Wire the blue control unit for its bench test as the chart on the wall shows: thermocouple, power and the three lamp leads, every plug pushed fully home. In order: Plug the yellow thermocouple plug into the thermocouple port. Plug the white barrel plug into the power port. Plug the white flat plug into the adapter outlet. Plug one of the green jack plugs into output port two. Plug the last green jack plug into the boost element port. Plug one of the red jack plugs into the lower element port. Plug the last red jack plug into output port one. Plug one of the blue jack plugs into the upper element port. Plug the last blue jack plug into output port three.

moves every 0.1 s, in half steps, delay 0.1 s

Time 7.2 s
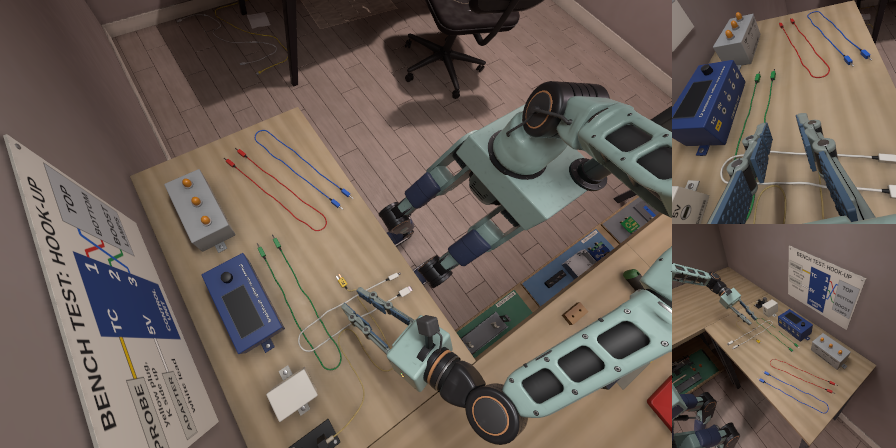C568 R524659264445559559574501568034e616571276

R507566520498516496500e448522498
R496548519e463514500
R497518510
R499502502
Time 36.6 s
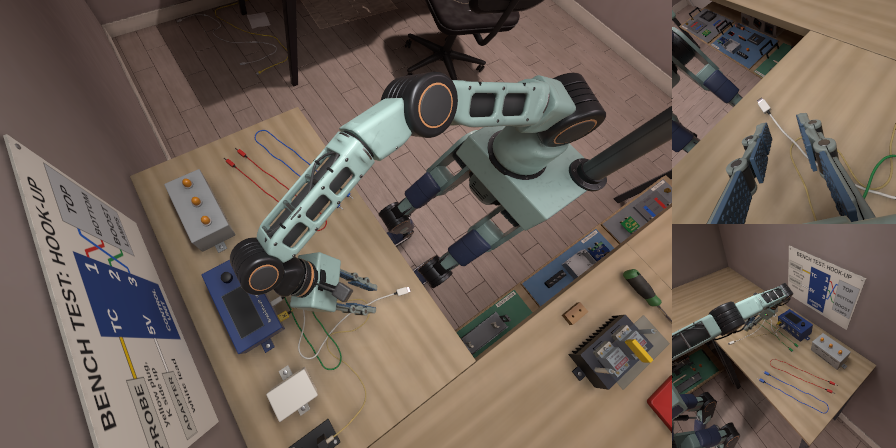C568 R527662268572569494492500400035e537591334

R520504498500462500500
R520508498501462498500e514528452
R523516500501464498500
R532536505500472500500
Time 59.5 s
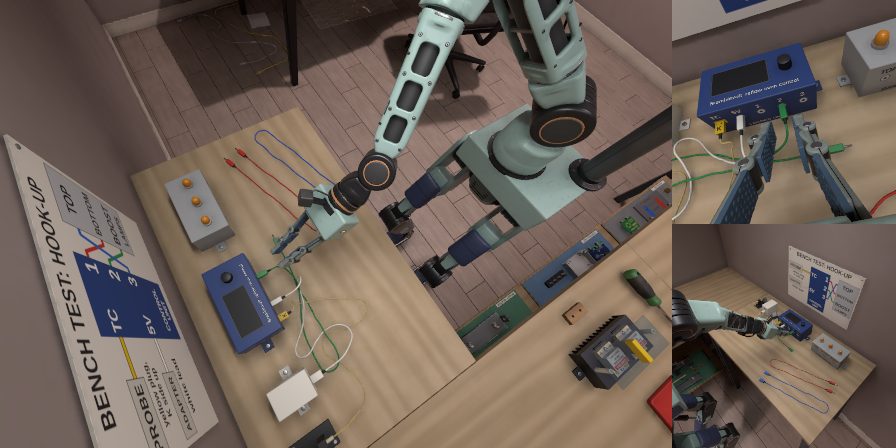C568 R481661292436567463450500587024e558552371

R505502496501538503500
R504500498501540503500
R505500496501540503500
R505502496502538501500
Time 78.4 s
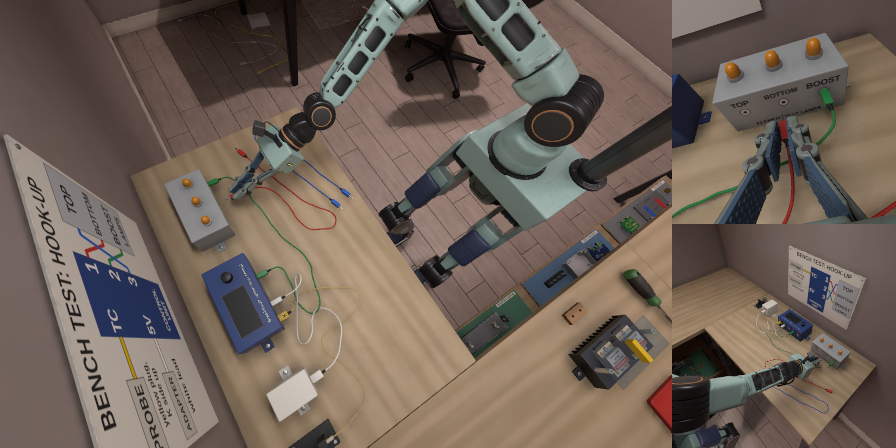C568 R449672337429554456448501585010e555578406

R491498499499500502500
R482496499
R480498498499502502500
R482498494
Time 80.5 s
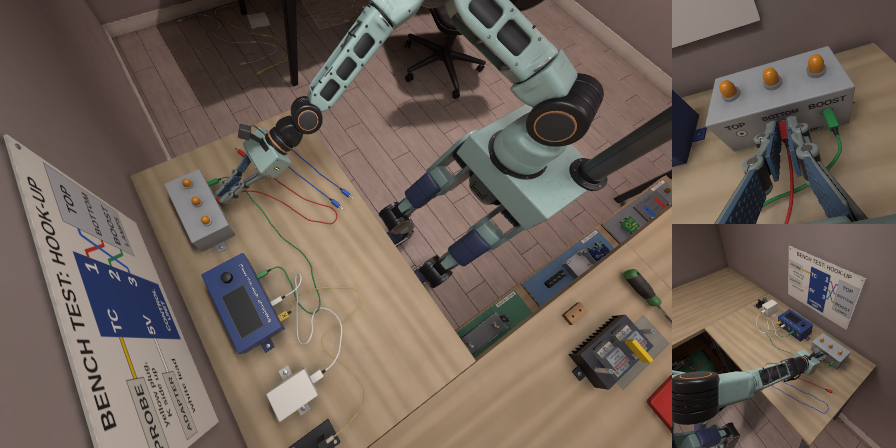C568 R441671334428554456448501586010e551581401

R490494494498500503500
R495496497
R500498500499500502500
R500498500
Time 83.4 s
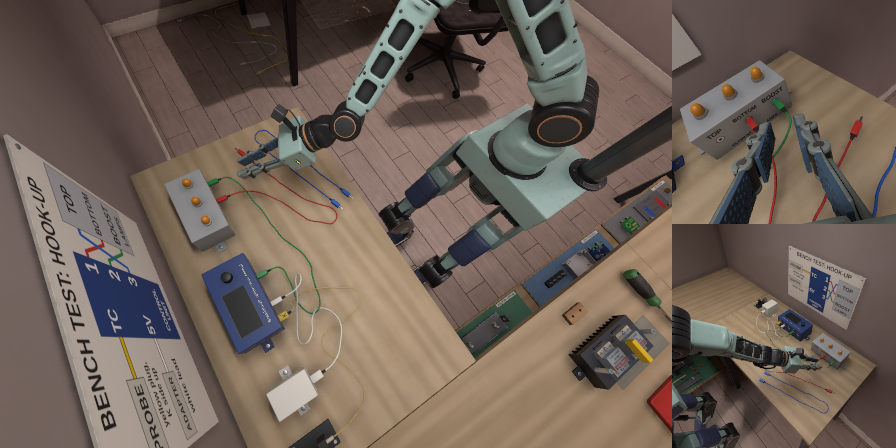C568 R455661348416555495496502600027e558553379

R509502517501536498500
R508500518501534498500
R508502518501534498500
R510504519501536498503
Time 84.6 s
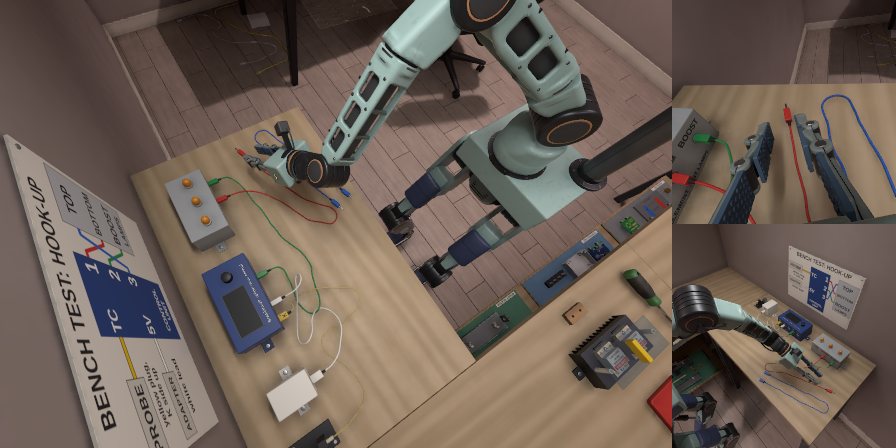C568 R458670361436557551563500578030e548562357

hold
R500498500500500500500
R500500500
R497502501
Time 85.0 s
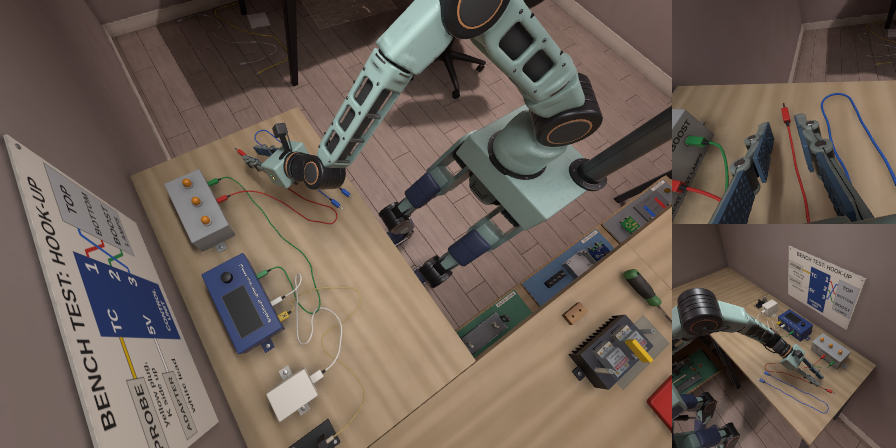C568 R458672362436557552563500578030e547563357

R486512513
R473522526
R466526531
R467526529502500501500
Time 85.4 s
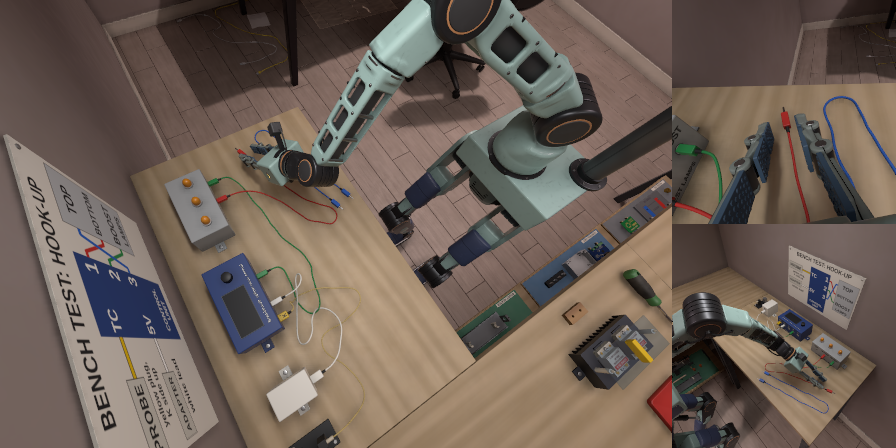C568 R453675365437557552563500577030e545566358

R473524523
R481524517
R489522512
R493518508
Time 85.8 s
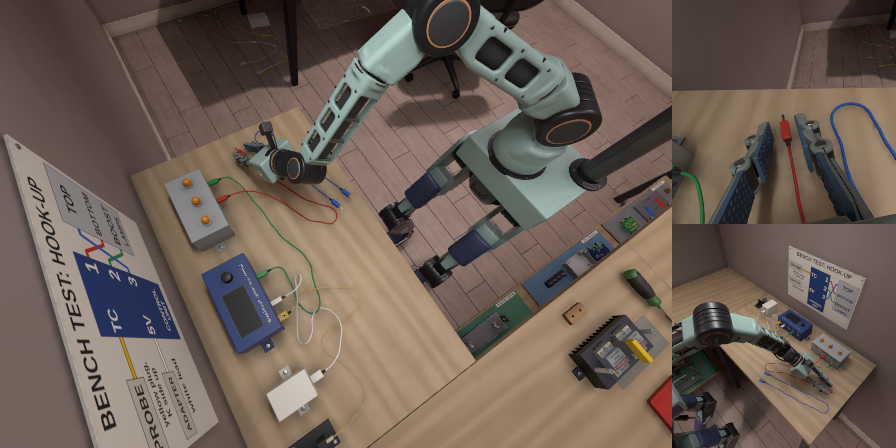C568 R448680370436557552563500577030e542572359

R496510502
hold
hold
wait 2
R499506502499500497470
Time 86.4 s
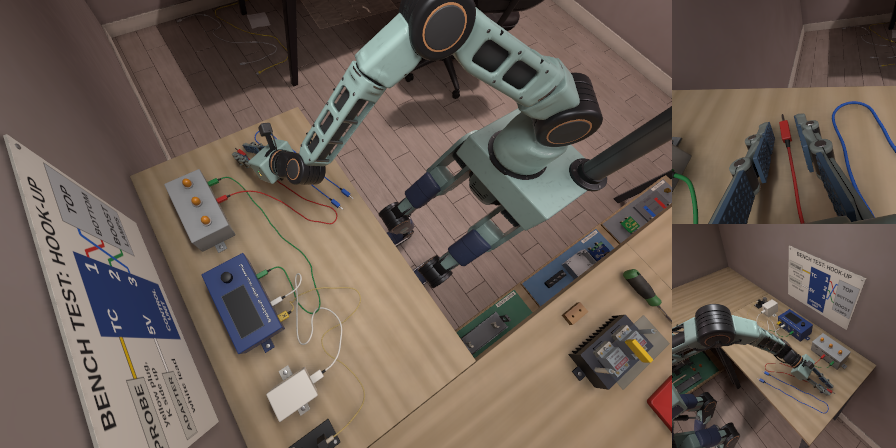C568 R447681370436556552563500577030e541574360

hold
hold
hold
hold
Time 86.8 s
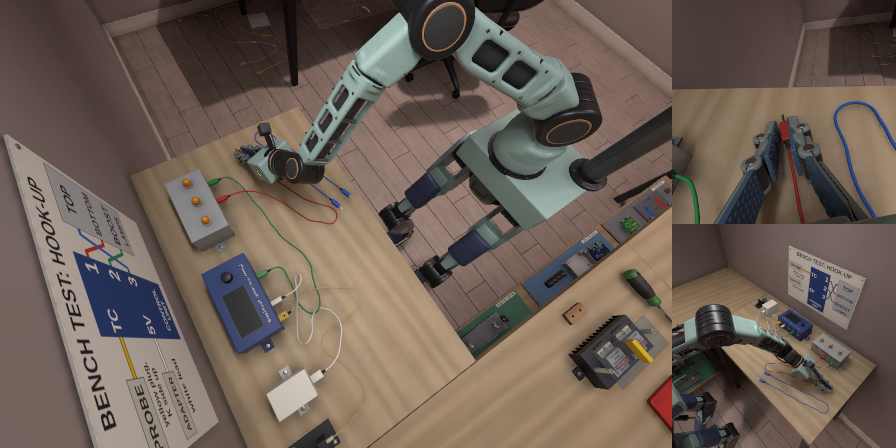C568 R447681370436557552563501578011e541574360

hold
hold
hold
R519492490
R531474479
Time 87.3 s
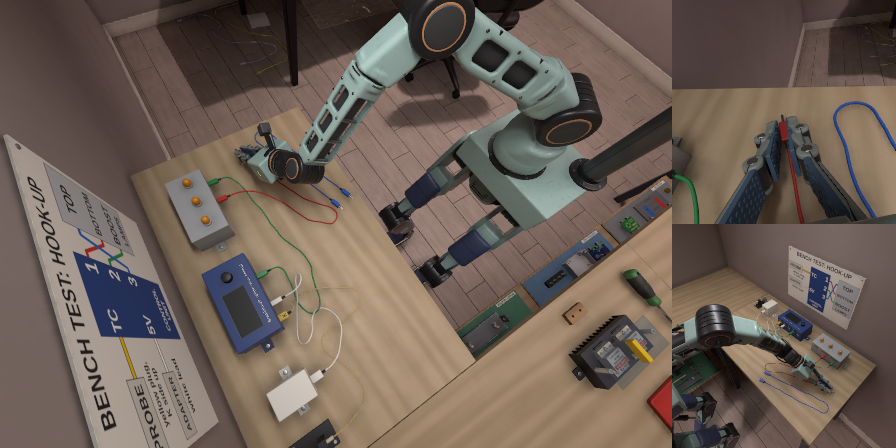C568 R447682370436557552563500578010e541574360

R525448473502498501500
R519438472500492500500
R523454451498480499500
R533478427500470500500
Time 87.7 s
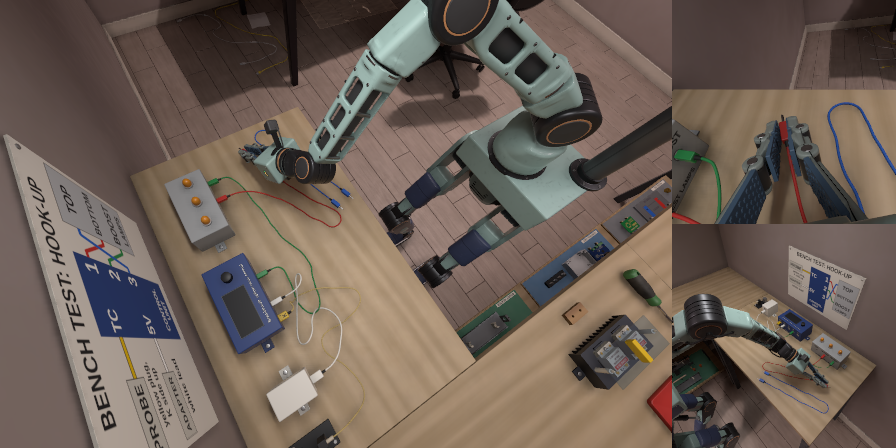C568 R453672365435557550561500580010e546565358

R538494414500464500500
R538500414501464498500
R539498416499464497500
R538500414498464499500
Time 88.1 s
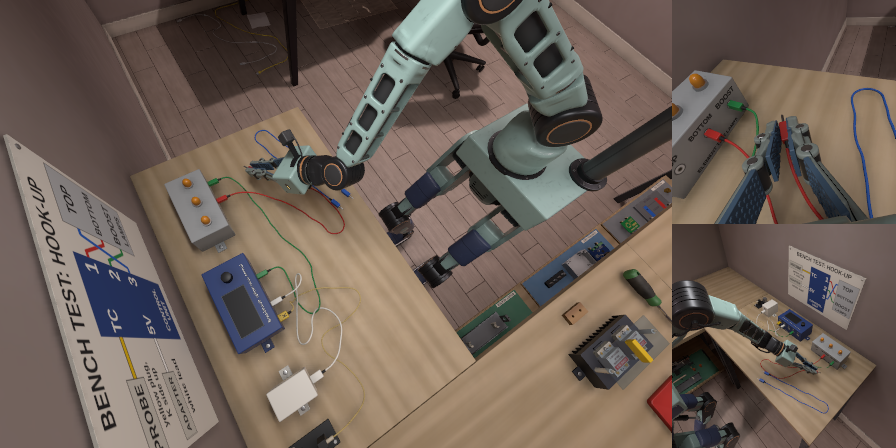C568 R461669348424557532539500592010e551557357

R540500415498462499500
R538500414498462499500
R537498415498464499500
R538500414500464500500
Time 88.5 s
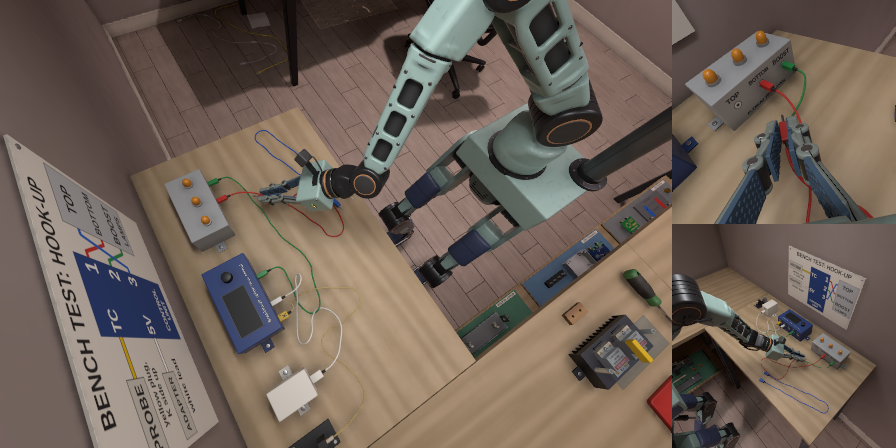C568 R469669329419557509512500599010e554553356

R539500416500462500500
R540498415498462499500
R539498416498464499500
R537500415498464499500
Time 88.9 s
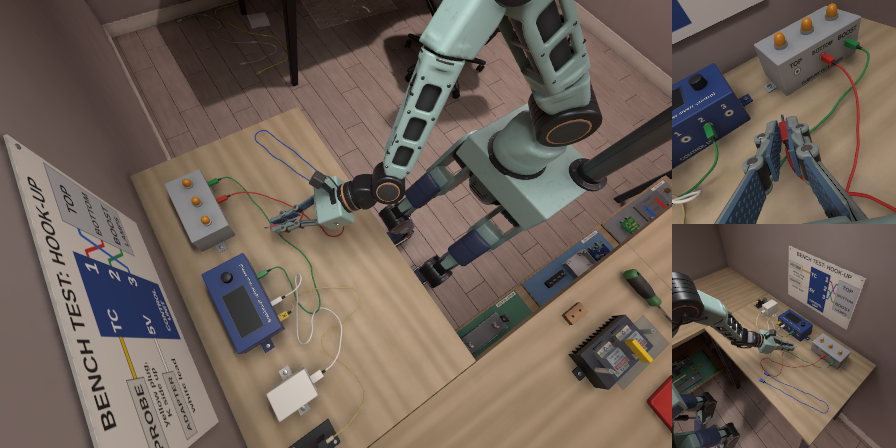C568 R478668310419557486484500599010e556552357

R539502416498462499500
R534502418498464499500
R515512426500472500500
R492522438500480500500
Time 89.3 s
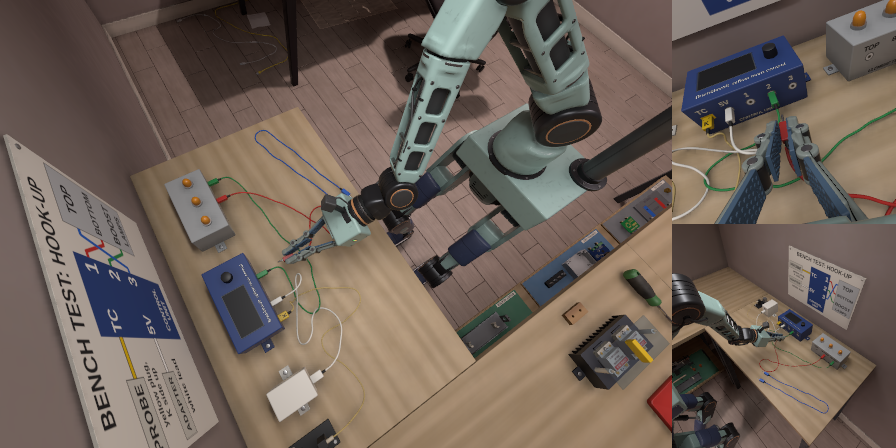C568 R487668292426557465458501591010e555553357

R476522458
R470514476498496499500
R480506491
hold
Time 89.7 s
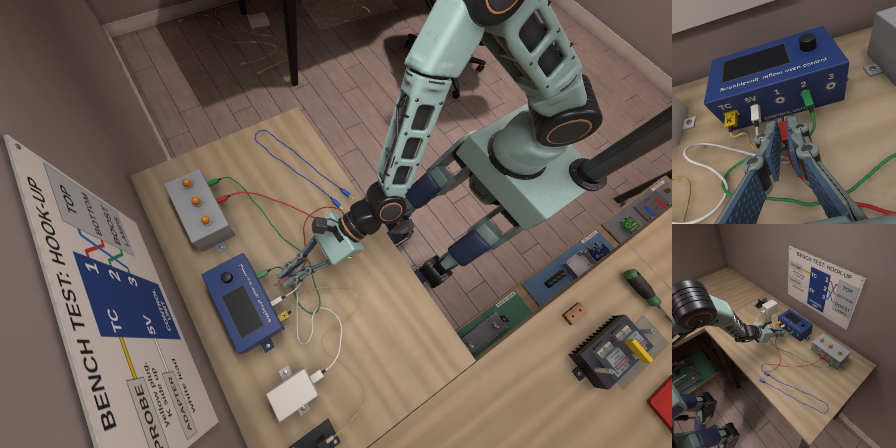C568 R483672281430558458449501586010e550559355

R499500502
R500500500
R498498499
R490494497501500503500
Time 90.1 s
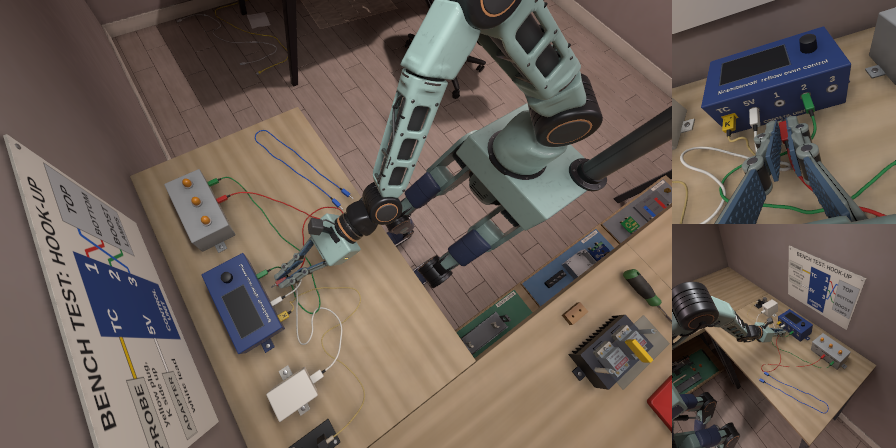C568 R482673281430558458449501586010e549559355

R483492493500498504500
R482494492
R484498491
R485500489
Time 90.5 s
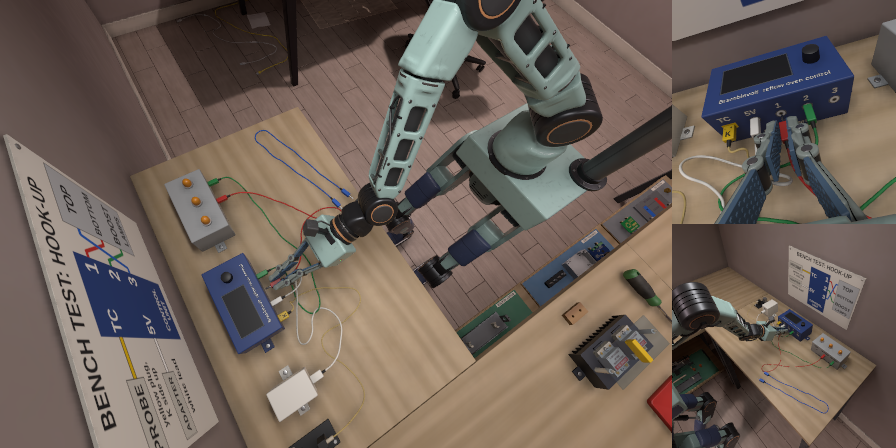C568 R479671280429556457448500586010e549560355

R484500491
hold
hold
R496498500
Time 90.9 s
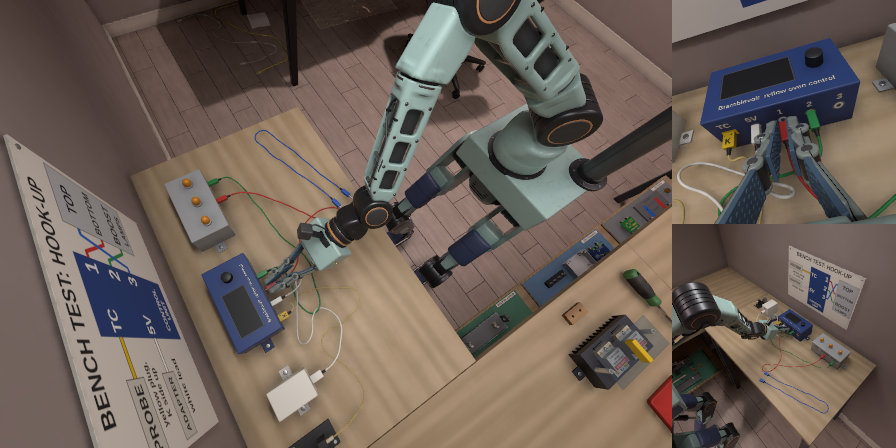C568 R477672278430557457448501586010e549560354

hold
R494498499
R489496496
R482494492498500503500
R476492489497500505500
R474490485
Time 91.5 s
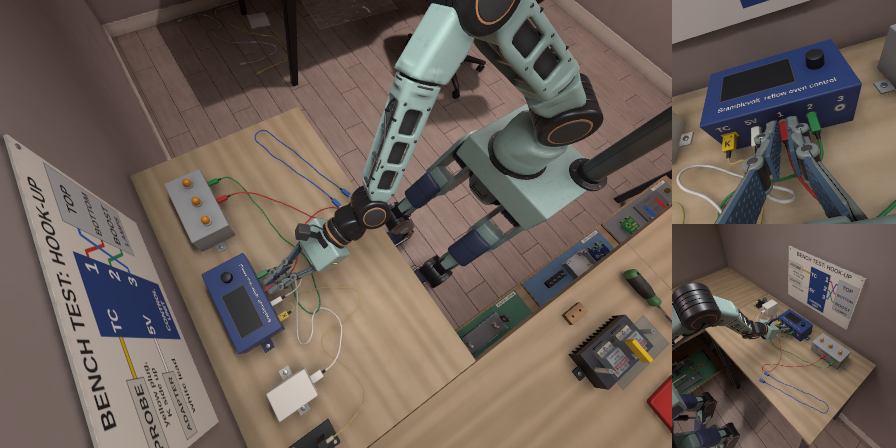C568 R476672277430557457448501585010e548561354

R477490487
hold
R483492493
R489494496
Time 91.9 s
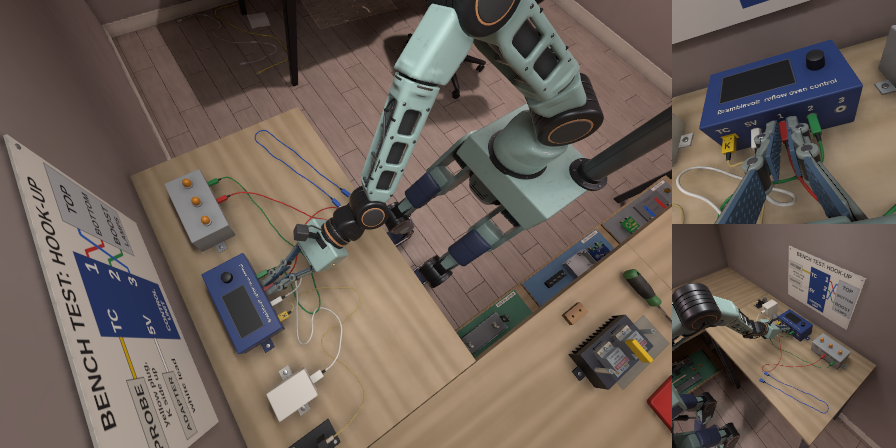C568 R475672277430557457448501585010e548561354

R496496500500502504500
R501496503
R501498503500500500500
hold
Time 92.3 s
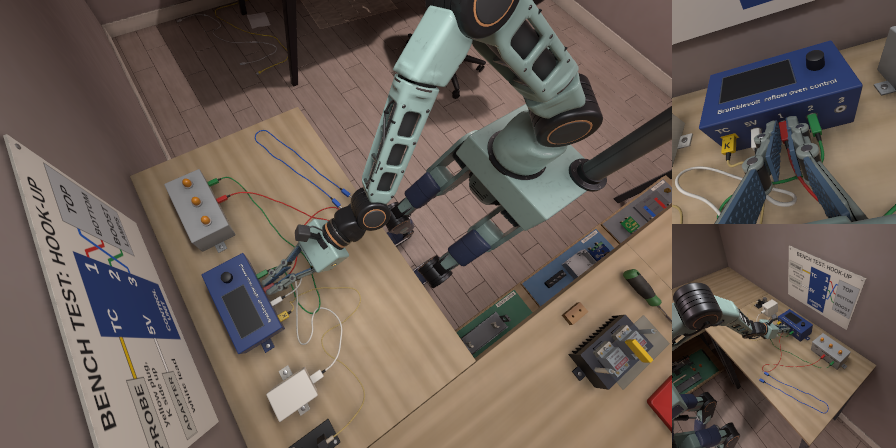C568 R475672277429556457448500586010e548561354

hold
R502498501499502502514
hold
hold
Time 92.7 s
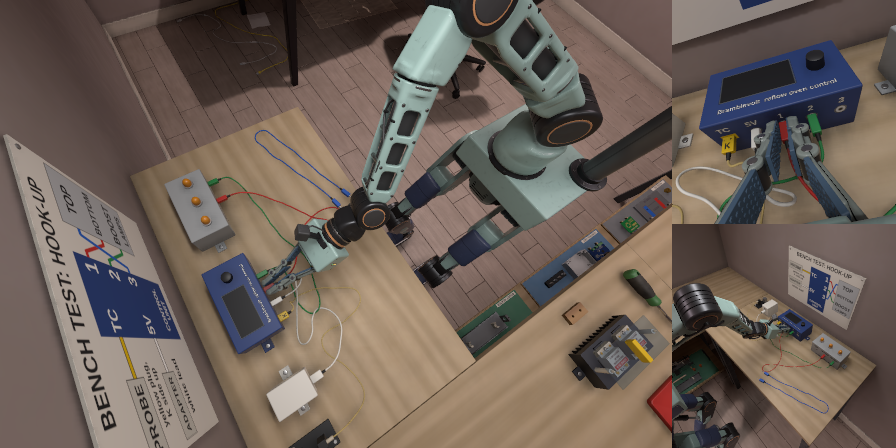C568 R475671277429556457449501586013e548561354

hold
R503498502
R516484509e516478500
R531468518
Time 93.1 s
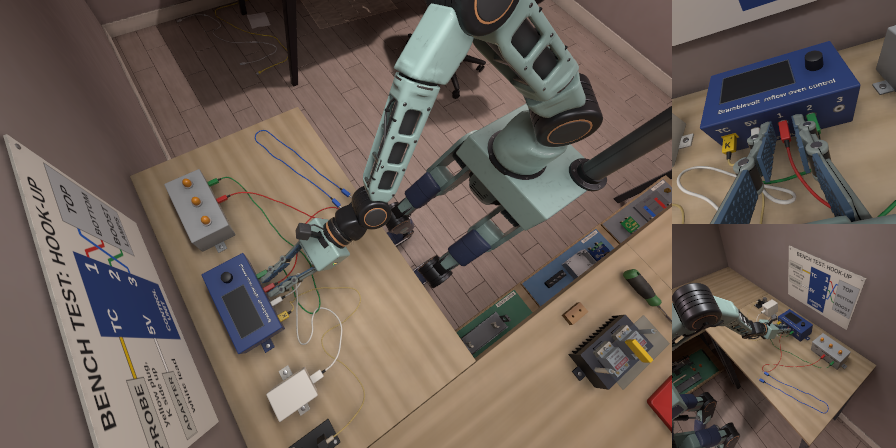C568 R476671278429556457449501586024e548561354

R545454526
R549450531
R533468519
R510490506
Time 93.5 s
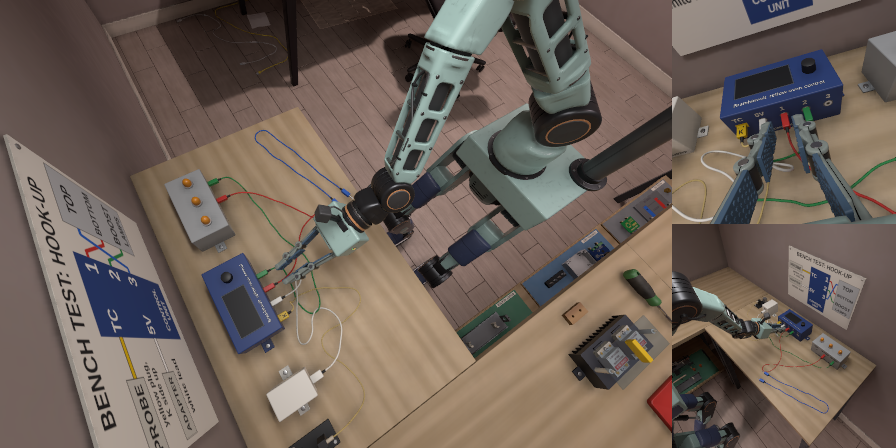C568 R486661284429556457449501586024e557551357

hold
hold
R505500519501484498500
R508502539501468498500
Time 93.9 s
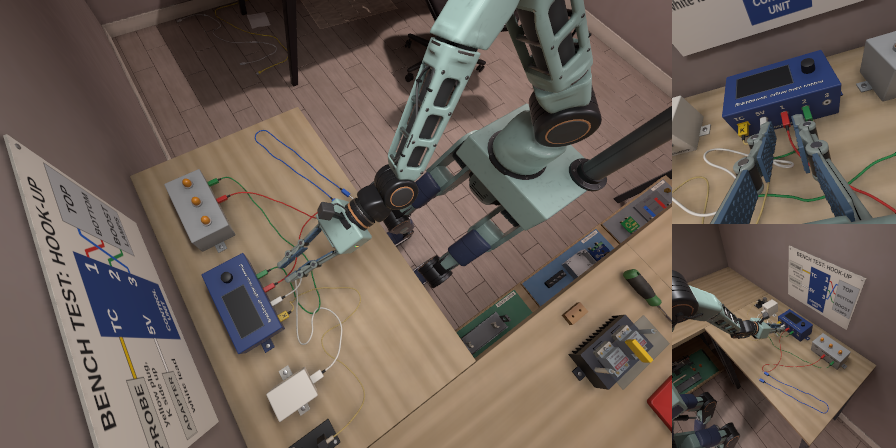C568 R486661284430556456447501585024e558549358

R508504553501460498500
R510504550501460498500e503552652
R509502549500460500500
R509500549500460500503
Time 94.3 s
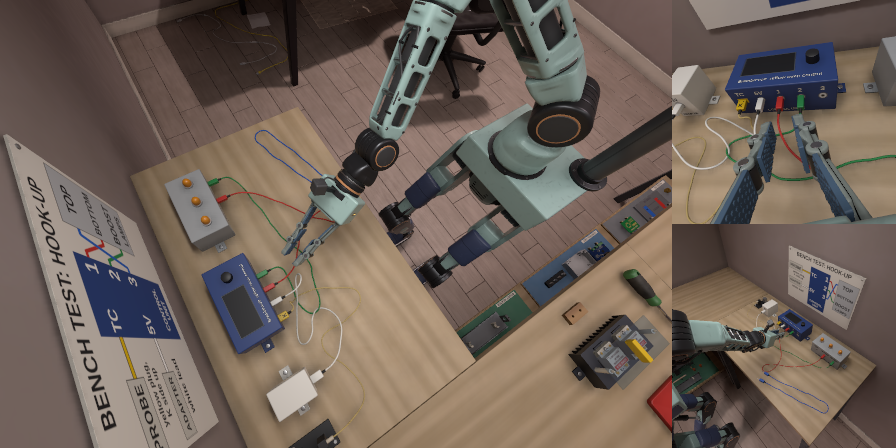C568 R488661294445558439426500567024e558555383

R509502549500460500503
R508502551500460500500
R505502551500462500500
R506502550500462500500
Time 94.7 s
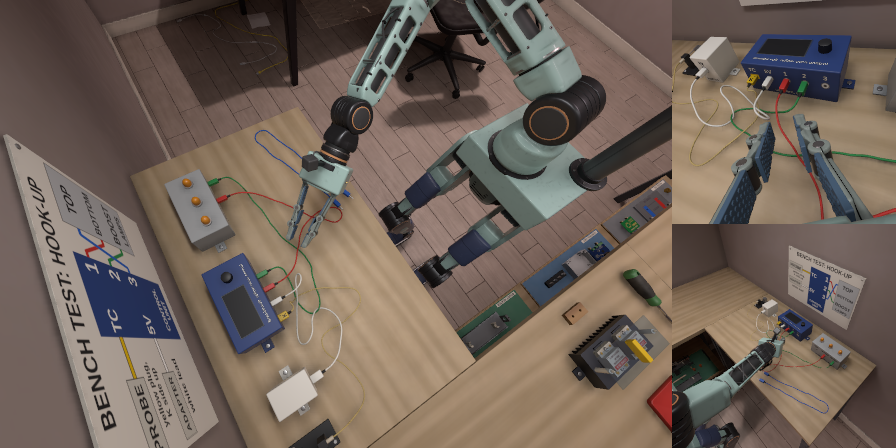C568 R489661306465559427410499543027e563578414

R508502546500462500500
R510502547501460498500e505592524
R511502548501460498500
R511502548501462498500
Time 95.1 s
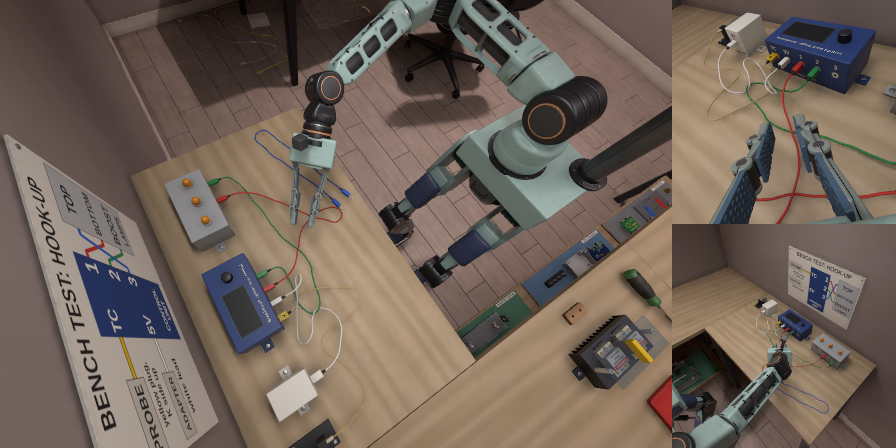C568 R490661317487559421401499515027e567602426

R510502547501462498500
R510502547501462498500
R509502549503460499500
R509502549503460499500e462516469
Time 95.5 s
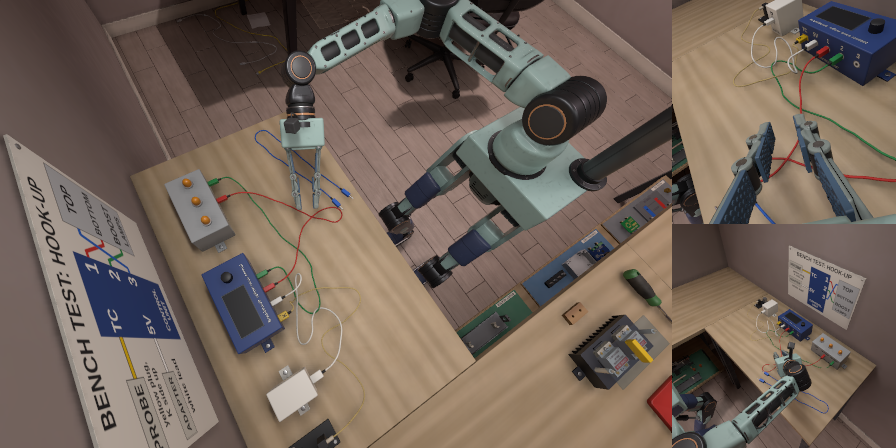C568 R492662328510560420401498487027e564610425

R507500548503462499500e461512464
R507502548504462498500e459502458
R510502547504462498500e454500455
R510502547503460499503e455498451
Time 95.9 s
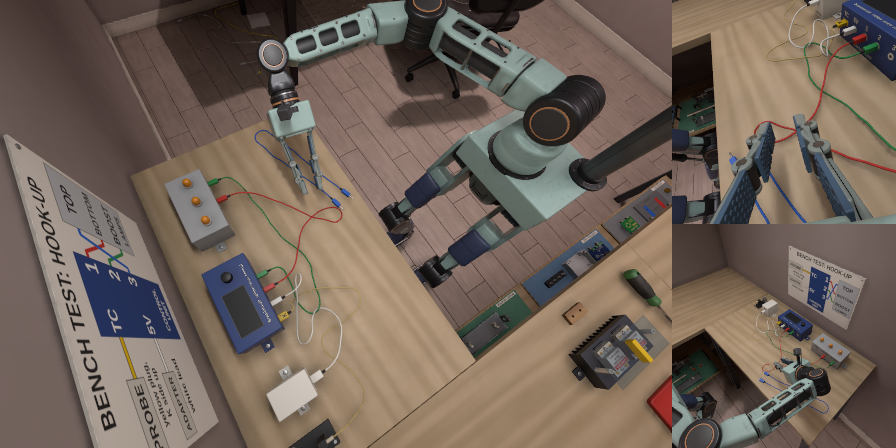C568 R494662340532561427409499459027e556613418

R510506547503460499500e457498447
R511512541505462499500e459502447
R517534519504472500500
R523550497503482499500
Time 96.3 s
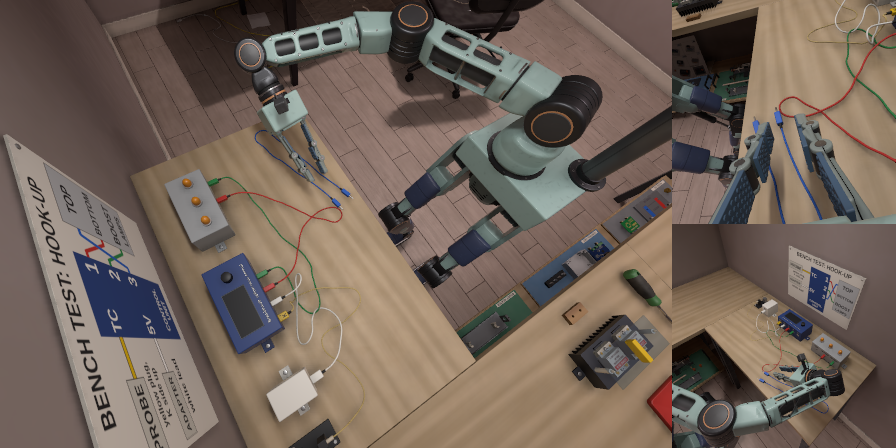C568 R496665349550561439423500436030e548614407

R518536492
hold
hold
R498500499
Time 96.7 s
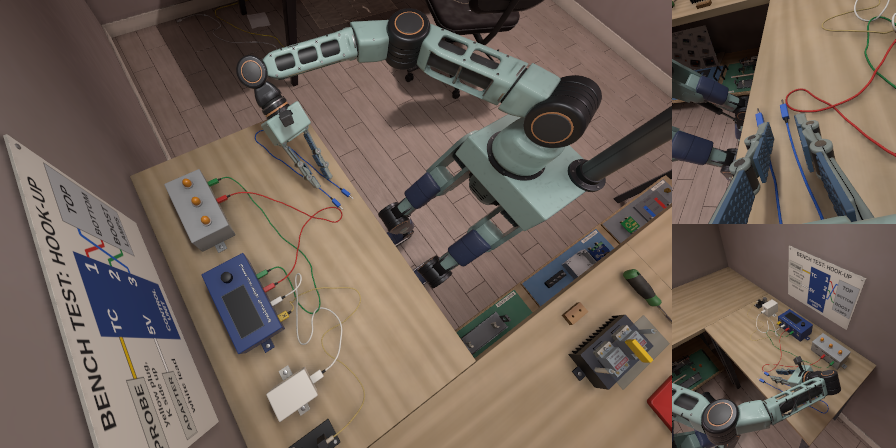C568 R499671348554561443427500432030e547617406

hold
hold
R512514486502502501497
R525528473502504501500
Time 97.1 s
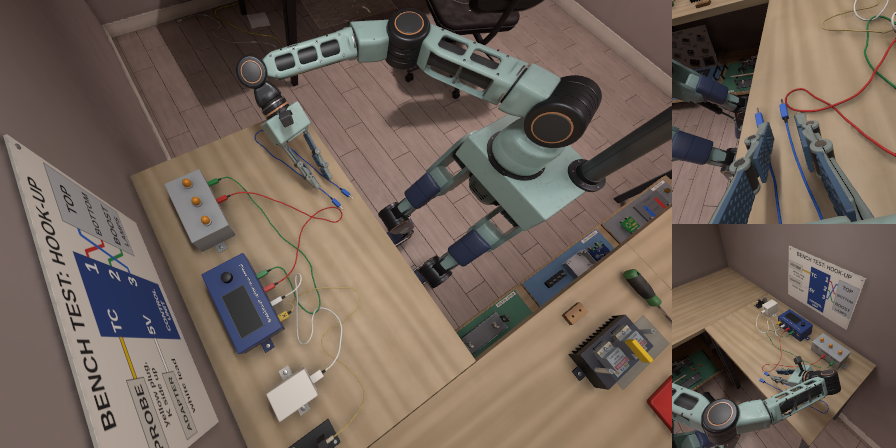C568 R500672347553562443427501432030e548617407

R531532467500506500496e522520529
R530530469497506501500
R524524475499504502500
R518518480
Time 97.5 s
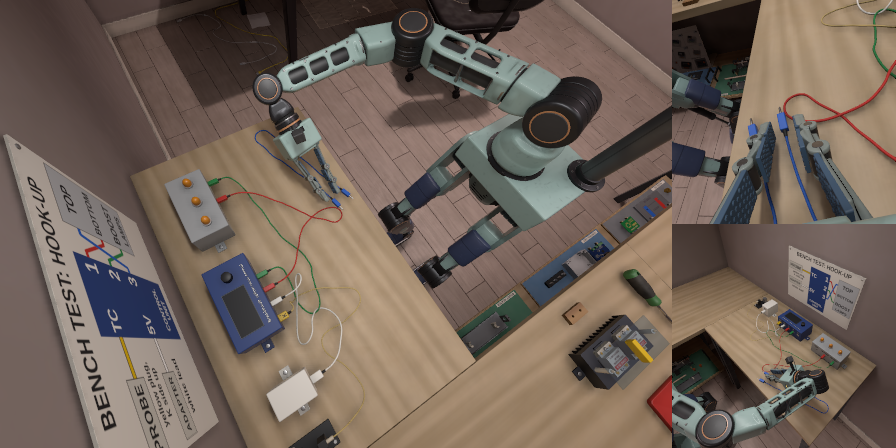C568 R506678341551562441424500435026e551620411

R512516486500502500500
R508514491
R506508494
hold
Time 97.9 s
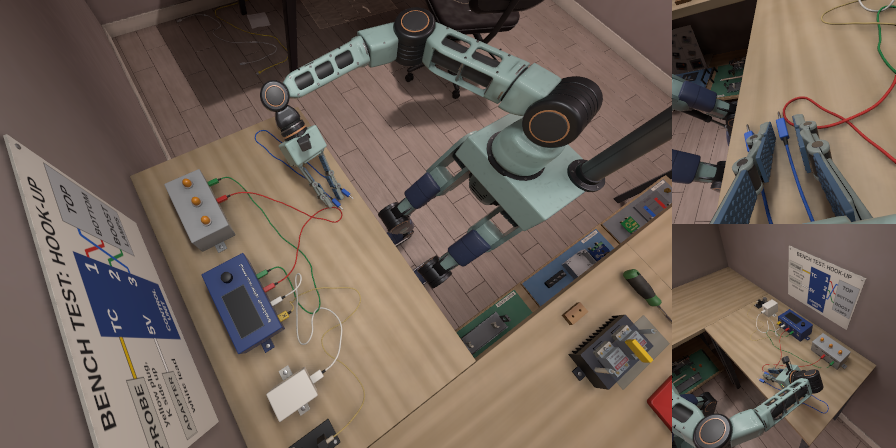C568 R508680339550562440423500436026e553621413

R504508498501498498474
hold
hold
R504508500
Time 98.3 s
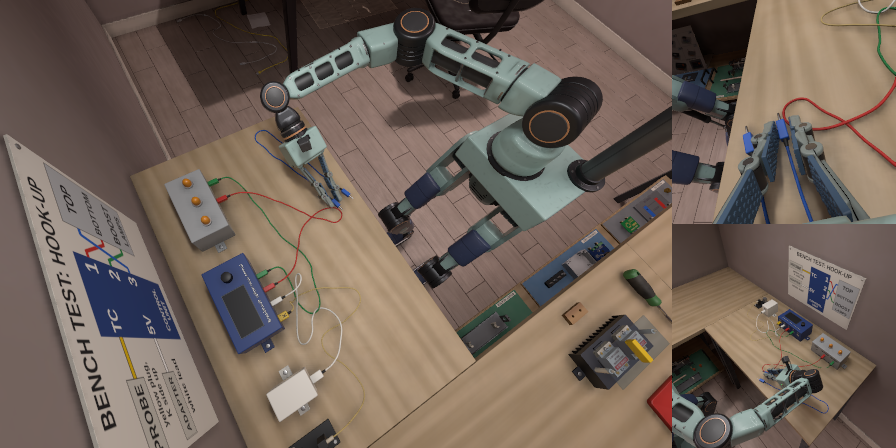C568 R508681338550562440424499435011e553621413

hold
hold
hold
hold
R502474501501502498500
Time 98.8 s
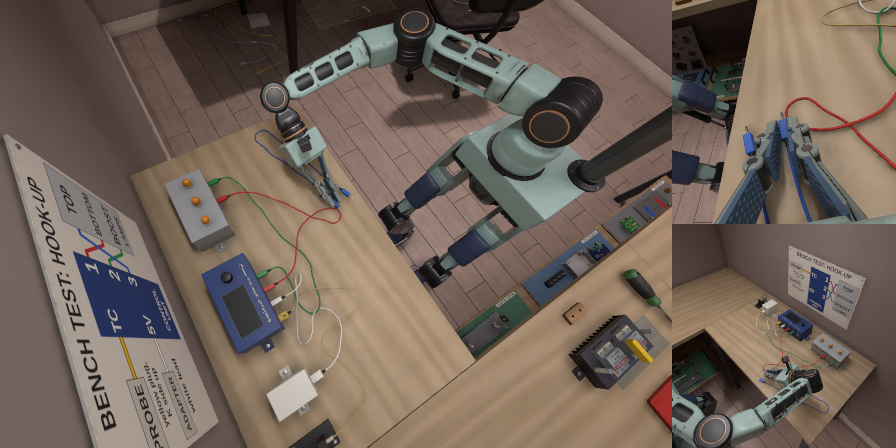C568 R508681338550562440424499435010e553621413

R498444499501504498500
R484440495502516501500e515470518
R473460494500530500500
R466476494497536501500
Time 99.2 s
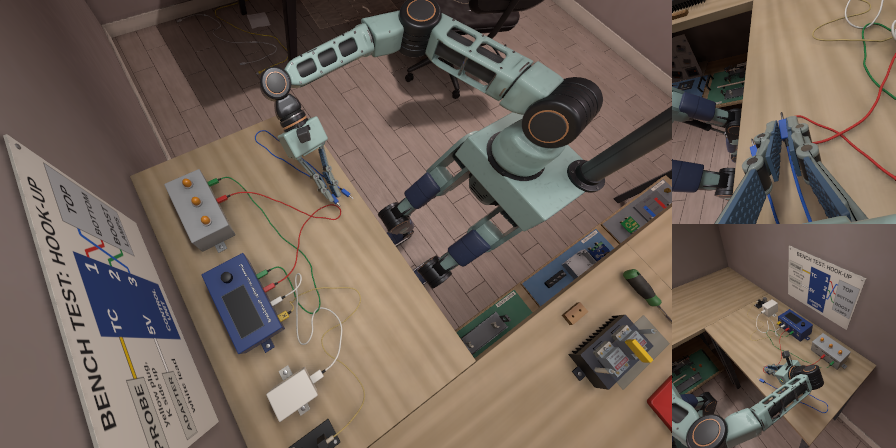C568 R506671337545563437418500442010e554616415

R466488494497536501500
R467496493499536502500
R466500494500536500500e528500528
R466500494500536500500e529502526
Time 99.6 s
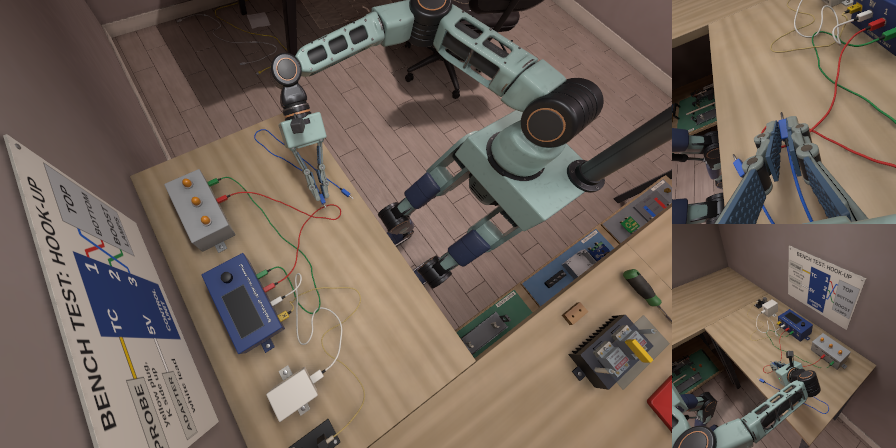C568 R499669336526562426406500467010e560614421

R467500493499536502500
R467498493499536502500
R466498494500536500500
R466498494500536500500
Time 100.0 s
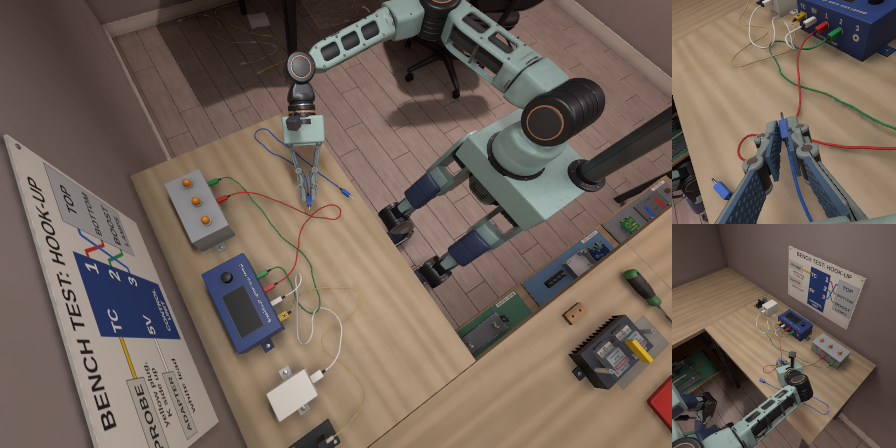C568 R492668334505562421400500493010e566613426

R466498494501536503500e525482517
R466500494501536503500e520482514
R468500495500536500500e517474510
R468500495500536500500e513464505
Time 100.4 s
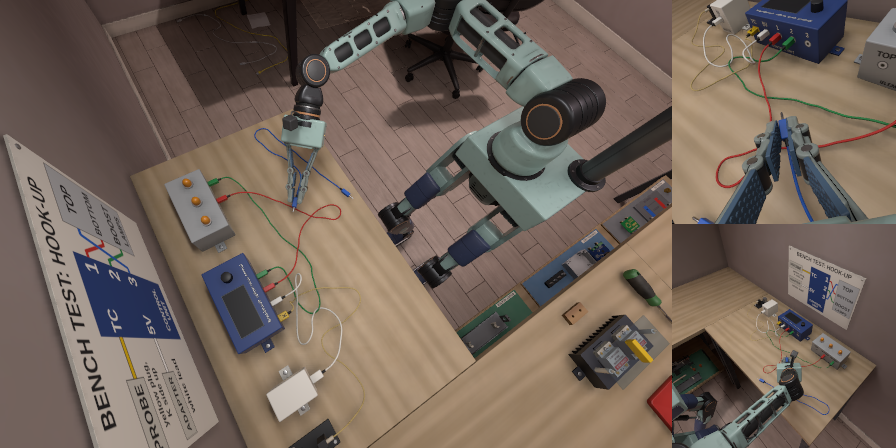C568 R484668333483562423402499520010e570609429

R468498495502536501500
R465496496502538501500
R466500494500536500500
R468498495499536502500
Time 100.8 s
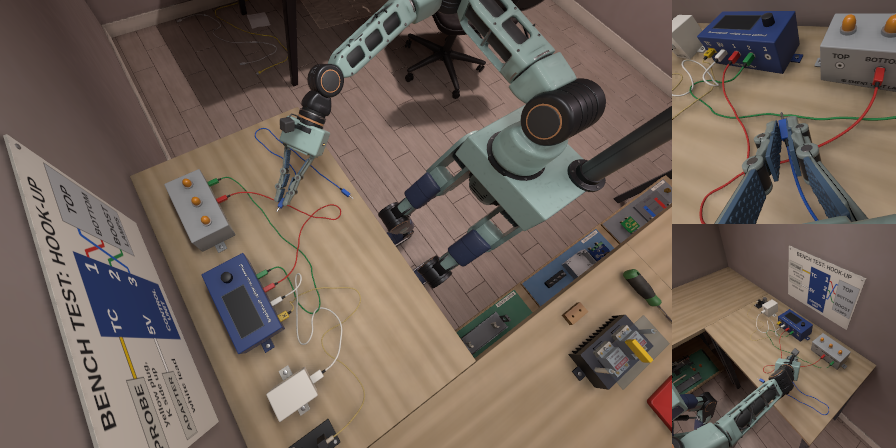C568 R477668332463562431412499547010e571598429

R467498497501536503500
R467498497502536501500
R465498496500536500500
R464498495500536500500
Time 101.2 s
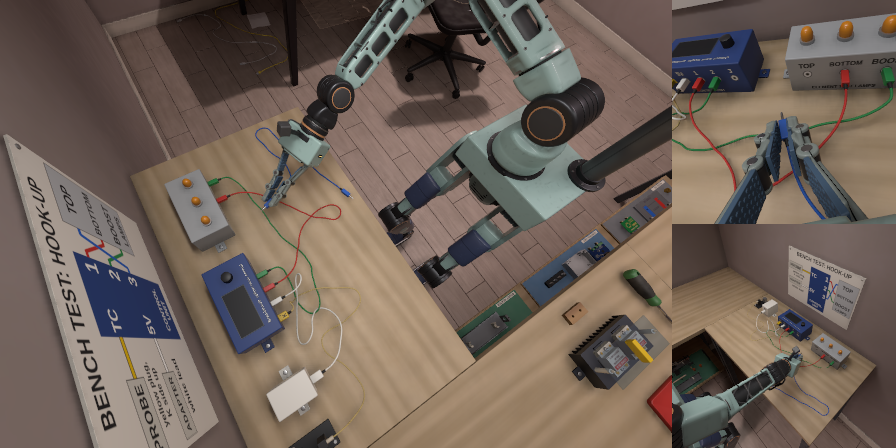C568 R470667330446561442427499568010e567580419

R461500496502536501500e463420388
R454508492503532502500e459450398
R451518485502524501500e458482413
R455518481e463502440
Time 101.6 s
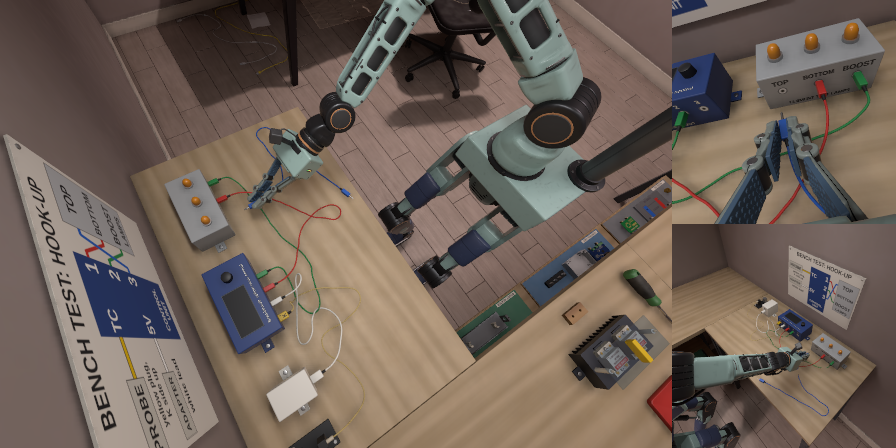C568 R461669328433561457446499584010e559565398

R466512478e474510464
R482506487e485508482
Re494502494
Re499500502
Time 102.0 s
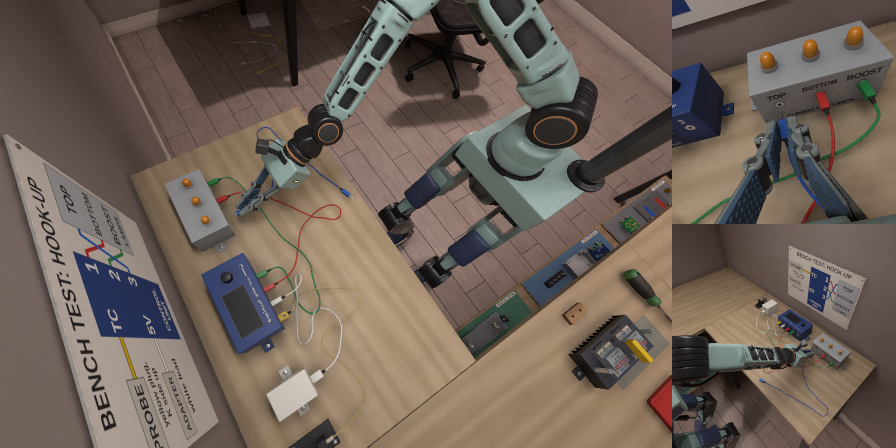C568 R455671325432561459448499585010e553566389

hold
hold
R493500496500502500500
R485500489
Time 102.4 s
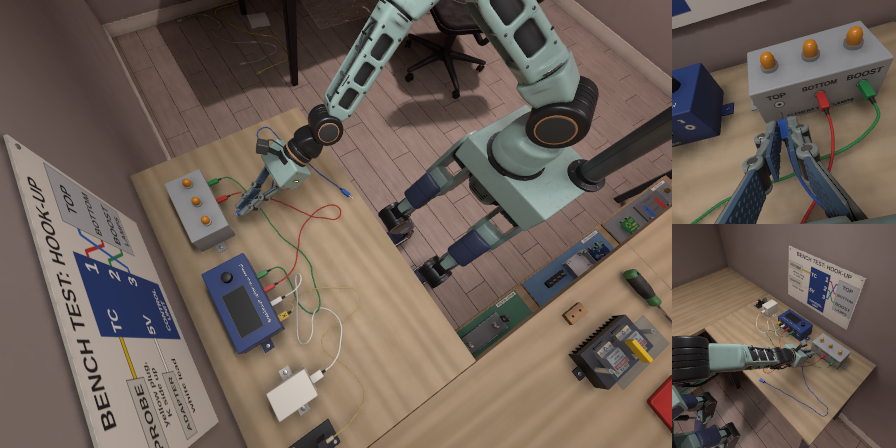C568 R455671325432561459448499586010e553566389

R484500488
R486500492501500498500
R486498492
R487500490
